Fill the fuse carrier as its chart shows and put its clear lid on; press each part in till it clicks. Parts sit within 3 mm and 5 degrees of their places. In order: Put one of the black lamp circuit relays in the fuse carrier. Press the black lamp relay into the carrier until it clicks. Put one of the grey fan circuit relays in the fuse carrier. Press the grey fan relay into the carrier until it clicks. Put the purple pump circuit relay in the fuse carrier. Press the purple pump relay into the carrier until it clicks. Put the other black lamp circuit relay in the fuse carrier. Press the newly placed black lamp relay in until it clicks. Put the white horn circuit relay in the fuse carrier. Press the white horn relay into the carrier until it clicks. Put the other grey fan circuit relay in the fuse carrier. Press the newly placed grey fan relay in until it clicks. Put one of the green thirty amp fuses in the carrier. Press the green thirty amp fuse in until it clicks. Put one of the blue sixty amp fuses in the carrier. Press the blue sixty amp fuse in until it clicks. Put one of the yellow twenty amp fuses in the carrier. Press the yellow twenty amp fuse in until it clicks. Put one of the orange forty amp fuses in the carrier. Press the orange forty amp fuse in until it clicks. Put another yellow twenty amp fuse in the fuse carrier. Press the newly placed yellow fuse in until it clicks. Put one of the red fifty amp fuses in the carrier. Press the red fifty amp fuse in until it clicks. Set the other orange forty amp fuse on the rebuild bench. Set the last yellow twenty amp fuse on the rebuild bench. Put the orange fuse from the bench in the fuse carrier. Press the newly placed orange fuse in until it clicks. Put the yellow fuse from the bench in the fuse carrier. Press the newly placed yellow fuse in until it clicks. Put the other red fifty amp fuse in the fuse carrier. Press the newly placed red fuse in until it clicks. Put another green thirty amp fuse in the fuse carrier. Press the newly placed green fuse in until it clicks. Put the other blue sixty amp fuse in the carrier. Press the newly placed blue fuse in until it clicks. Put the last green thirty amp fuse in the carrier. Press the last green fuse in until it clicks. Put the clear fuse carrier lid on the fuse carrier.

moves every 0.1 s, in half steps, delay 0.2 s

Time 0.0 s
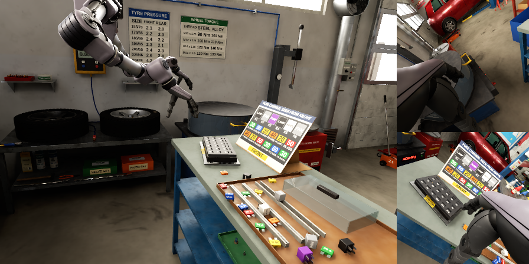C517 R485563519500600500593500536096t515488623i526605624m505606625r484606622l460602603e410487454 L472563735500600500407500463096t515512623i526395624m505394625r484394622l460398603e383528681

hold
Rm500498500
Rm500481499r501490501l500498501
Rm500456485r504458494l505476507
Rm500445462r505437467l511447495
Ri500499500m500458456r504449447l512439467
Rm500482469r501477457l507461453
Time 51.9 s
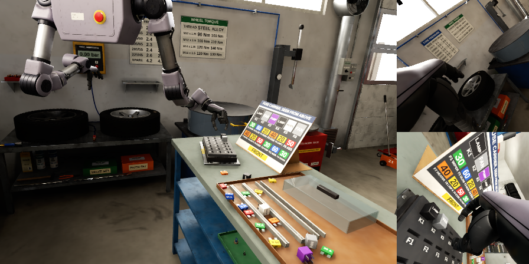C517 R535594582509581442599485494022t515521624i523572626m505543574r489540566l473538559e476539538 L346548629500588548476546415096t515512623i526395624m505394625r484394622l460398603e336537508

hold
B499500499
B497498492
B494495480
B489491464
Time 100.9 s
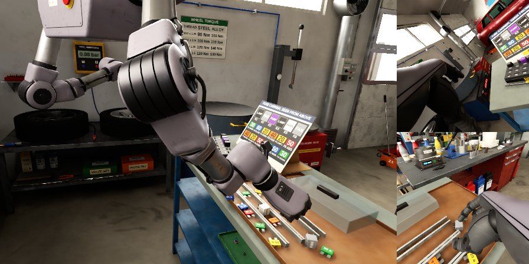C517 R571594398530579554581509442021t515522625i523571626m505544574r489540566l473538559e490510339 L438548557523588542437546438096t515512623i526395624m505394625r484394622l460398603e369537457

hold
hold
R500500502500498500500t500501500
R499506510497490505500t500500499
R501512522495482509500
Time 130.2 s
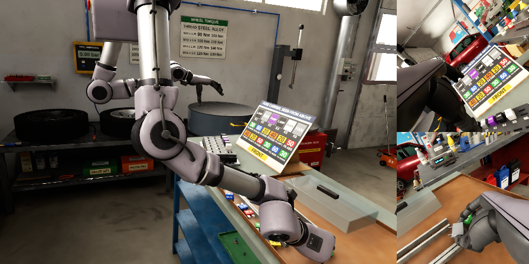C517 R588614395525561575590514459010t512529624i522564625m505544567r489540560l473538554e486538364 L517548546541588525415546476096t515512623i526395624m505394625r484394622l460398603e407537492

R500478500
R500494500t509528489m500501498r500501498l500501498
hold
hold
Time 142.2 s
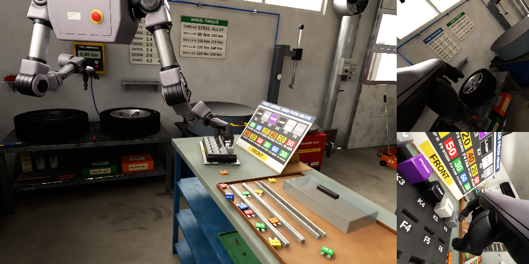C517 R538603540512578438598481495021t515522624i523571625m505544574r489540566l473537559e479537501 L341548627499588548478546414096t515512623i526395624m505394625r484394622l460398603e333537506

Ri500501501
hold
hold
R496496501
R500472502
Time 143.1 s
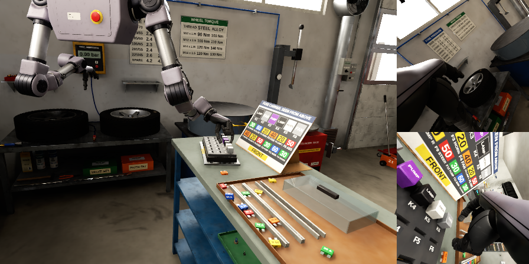C517 R539596540510579439599484495022t515521624i523572626m505544574r489540566l473537559e482536499 L341548627499588548478546414096t515512623i526395624m505394625r484394622l460398603e333537506

hold
Ri500499499
hold
Rt500497501i500505501
Rt500487502i501516503
Rt500475501i502527501
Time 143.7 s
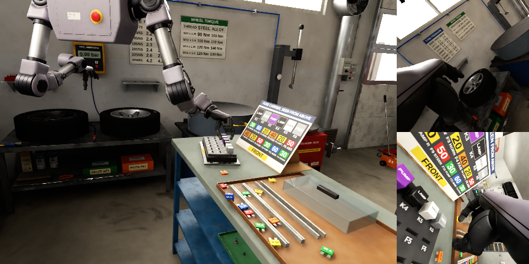C517 R538593540509579439599484495021t515521624i523571625m505544574r489540566l473537559e484535497 L341548627498588548478546414096t515512623i526395624m505394625r484394622l460398603e333537506

Rt501472498i503526498
Rt501479496i502518496
hold
Ri500503499
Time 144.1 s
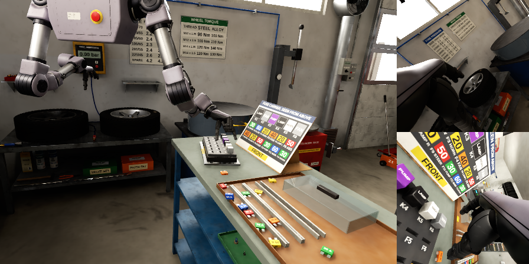C517 R538593540509579439599484495057t515499626i525597627m505544574r489540566l473537559e484535497 L341548627498588548478546414096t515512623i526395624m505394625r484394622l460398603e333537506

hold
hold
hold
hold
B499496497
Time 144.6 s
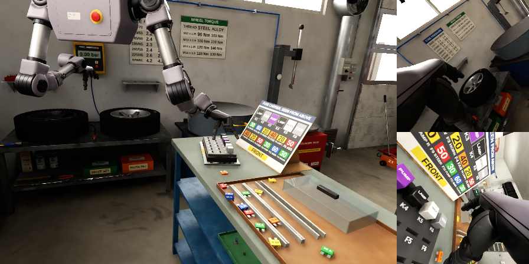C517 R538593540509579439599484495071t515488623i526603625m505544574r489540566l473537559e484535497 L341548627498588548478546414096t515512623i526395624m505394625r484394622l460398603e333537506

B496489490
B491479482
B487469473
B483460466
B480452458
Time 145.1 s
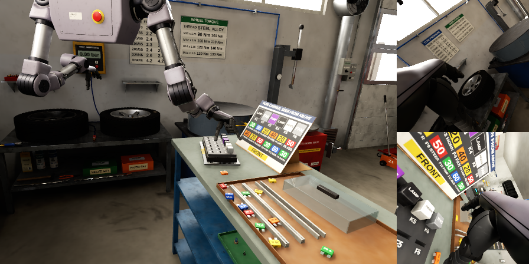C517 R542593535508579439598484492071t515488623i526603625m505544574r489540566l473537559e487535493 L347548627500588548476546415096t515512623i526395624m505394625r484394622l460398603e336537505

B476446453
B474440448
B472436444
B470434441
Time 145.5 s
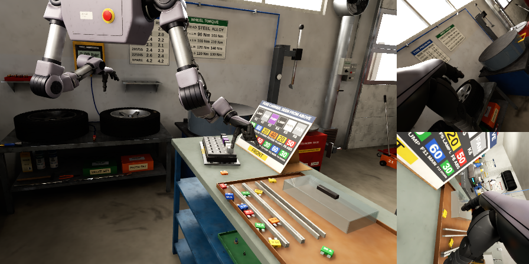C517 R561593508501579438597484481071t515488623i526603625m505544574r489540566l473537559e501535473 L376548621505588548467546418096t515512623i526395624m505394625r484394622l460398603e353537502

B470434442
B470433441
B472436444
B473439446
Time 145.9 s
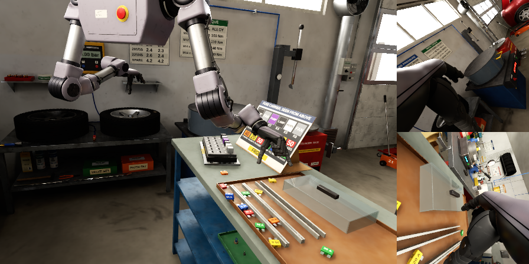C517 R581593466490579439593485466071t515488623i526603625m505544574r489540566l473537559e517535440 L418548607512588546454546424096t515512623i526395624m505394625r484394622l460398603e375537493

B475444451
B478451457
B482457462
B486466469
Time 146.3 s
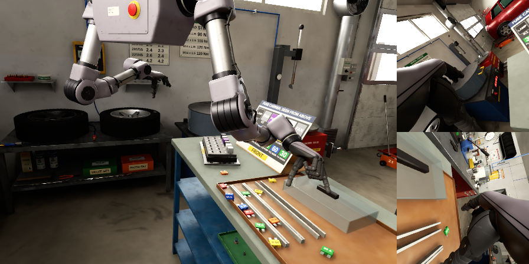C517 R595593423481579441586484452071t515488623i526603625m505544574r489540566l473537559e527535408 L455548587519588544443546432096t515512623i526395624m505394625r484394622l460398603e395537482

B490474477
B494484487
hold
hold
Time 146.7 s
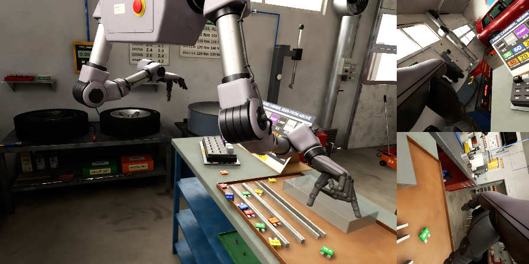C517 R599593396476579443581484444071t515488623i526603625m505544574r489540566l473537559e530535388 L475548573523588542437546438096t515512623i526395624m505394625r484394622l460398603e406537474

hold
hold
hold
hold
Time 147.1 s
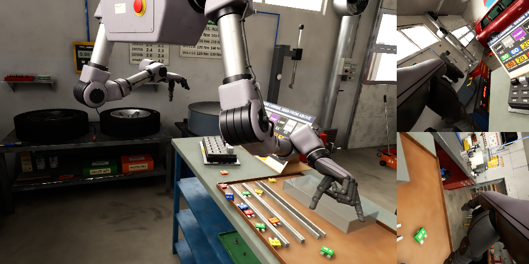C517 R599593395476579443581485444071t515488623i526603625m505544574r489540566l473537559e530535386 L477548573524588542436546438096t515512623i526395624m505394625r484394622l460398603e407537473

hold
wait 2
R504504501502492514500t500508502i500498501
R507508503506482529500t500512502i500495501
R510512503508474541500t499514501i499492500
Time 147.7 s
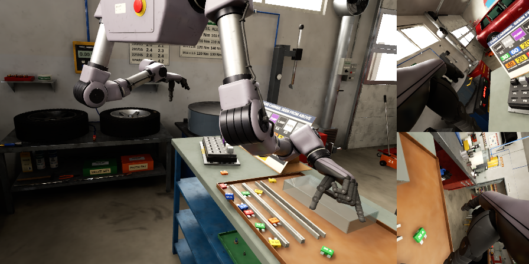C517 R600593394476579443581484444071t515488623i526603625m505544574r489540566l473537559e530535386 L477548572524588542436546438096t515512623i526395624m505394625r484394622l460398603e407537473

R510514503509470547500t500512497i499491500
R511516504512466553500t500511491i499490498
R513516506514462555500t500511487i499490493
R511516504516460554500t500510487i499490489
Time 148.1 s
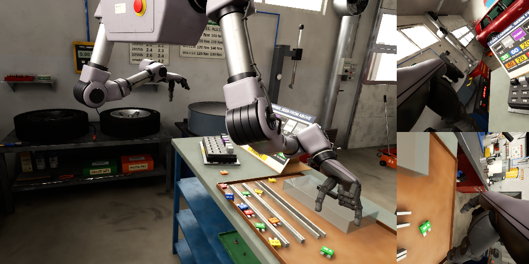C517 R601595395465573442590510457052t515503624i525594626m505544574r489540566l473537559e535533384 L477548572524588541436546438096t515512623i526395624m505394625r484394622l460398603e407537473

R509518505518460554500t500510492i499491486
R509518505520458554500t500504496i499491490
R508516503520458552500t500503499i500496495
R506516501521458549500t500502500i500496499
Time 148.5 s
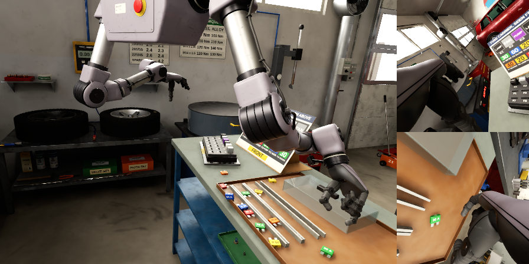C517 R602599396454563438587548485031t515517609i524580615m505544574r489540566l473537559e542530382 L477548572524588541436546438096t515512623i526395624m505394625r484394622l460398603e407537473

R504516501525458547500i500499500
R504516499529456546500t501504499i500496499m500500499r500500499l500500499
R502516498531456544500t500501500i500499500m500500501r500499500l500500501
R502514498532454542500t500501500i500498500m500499500r500500499l500501500
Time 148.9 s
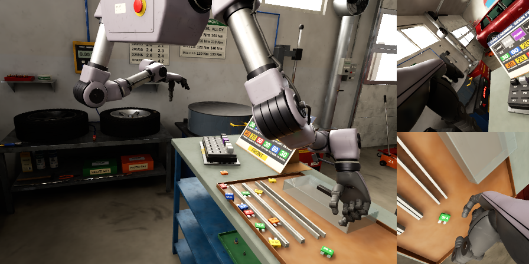C517 R604602396453556432563575518024t515520608i523574610m505544574r489540566l473537559e549527382 L477548572524588541436546438096t515512623i526395624m505394625r484394622l460398603e407537473

R500514498534454540500t500504499i500495499m500500498r500500498l500501499
R499516494535456535500t500499500i500499500m500500499r500501500l500500499
R499516494537456533500m500500501r500500501l500499501
R499516492539456531500
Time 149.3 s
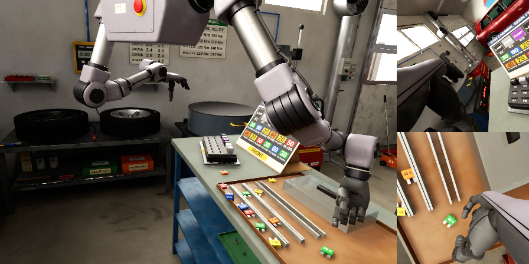C517 R604605395458558430528582551020t516522608i523571609m505543574r489540565l473538559e555524382 L477548572524588541436546438096t515512623i526395624m505394625r484394622l460398603e407537473

R497516492541456528500m500500501l500500501
R497516492540460523500
R497516492541462520500
R495516495543462516500
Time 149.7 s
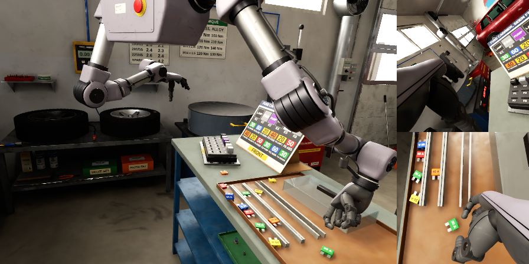C517 R604609394465567435491567574022t516521608i523572609m505543574r489540566l473537560e560522383 L477548572524588542436546438096t515512623i526395624m505394625r484394622l460398603e407537473

R495516495546464513500
R495516495546466510500
R497516496546468508500
R498516498545470504500
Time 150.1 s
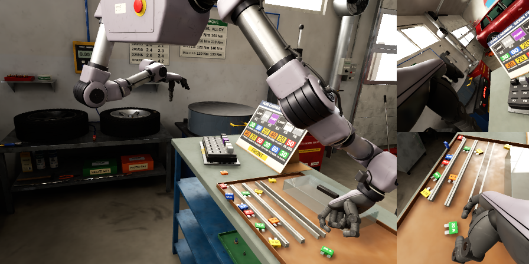C517 R603613394472581449463540584022t516521608i523572609m505543574r489540566l473538560e563521386 L477548572524588542436546438096t515512623i526395624m505394625r484394622l460398603e407537473

R496514499540474500500
R496512499536478497500
R496510499528482496500
R498506500516490496500
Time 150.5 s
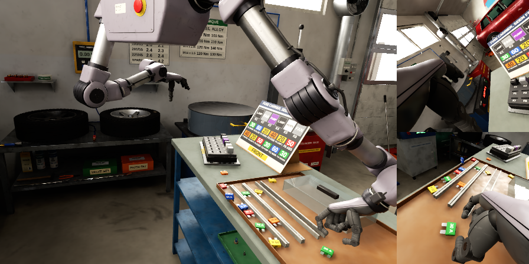C517 R603616394477593471444512582022t516521608i523572609m505543574r489540566l473538560e567520390 L477548572524588542436546438096t515512623i526395624m505394625r484394622l460398603e407537473

R498502500506496499500
hold
hold
R493512497511500490500
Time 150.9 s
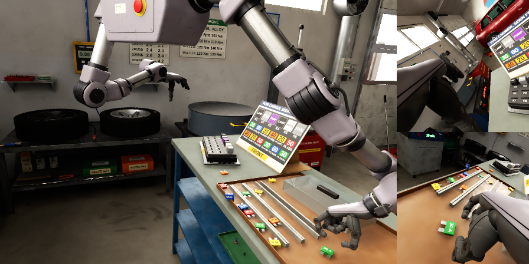C517 R602618394481597482438503578022t516521608i523572609m505543574r489540566l473538560e568520391 L477548572524588541436546438096t515512623i526395624m505394625r484394622l460398603e407537473

R487522492518498483500
R480526487514498488500
R485524494507500495500
R492520501
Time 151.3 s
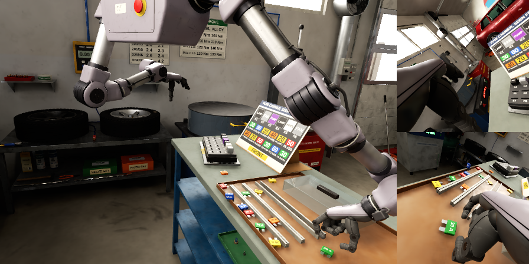C517 R601620394487598488437501578022t516521608i523572609m505543574r489540566l473538560e566520387 L477548572524588541436546438096t515512623i526395624m505394625r484394622l460398603e407537473

R496516499
R497516496
R498514498
R498510502
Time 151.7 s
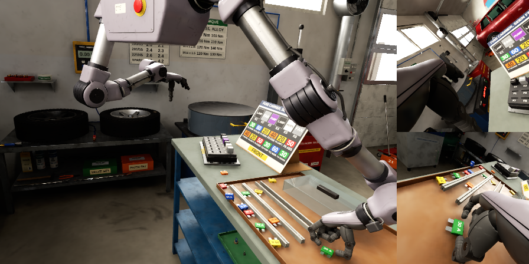C517 R599624393489599491437500578022t516521608i523572609m505543574r489540566l473538560e566521390 L477548572524588542436546438096t515512623i526395624m505394625r484394622l460398603e407537473

Ri500500501
Rt499499502
hold
Ri500499502
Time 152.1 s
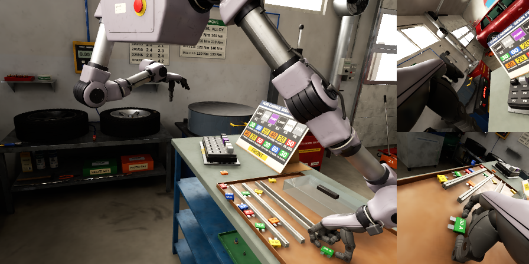C517 R599625393489599491437500578022t516521607i523573608m505543574r489540566l473538560e569521396 L477548572524588542436546438096t515512623i526395624m505394625r484394622l460398603e407537473

hold
Rt499500502
R496504503t499504501i500496501
R496502503
hold
Ri499496501
